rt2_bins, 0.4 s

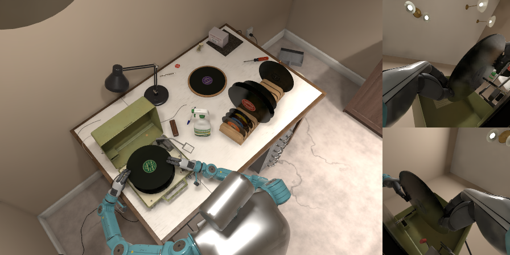R 555 71 183, 78 57 -25, 6 34 94, 1, tips 15 36 124, 21 53 125, 5 51 124. L 616 288 181, 55 -82 -16, 3 21 -98, 0, tips 16 -38 126, 21 -54 125, 5 -52 125. Base. Camera -55 234 1609, 44 -22 -87, -52 -85 -5

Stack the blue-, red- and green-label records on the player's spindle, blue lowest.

0 127 129 120 131 131 128 255 128 128 128 128 128 128 128 128 128 127 129 123 131 131 127 255 128 128 128 128 128 128 128 128 128 128 128 128
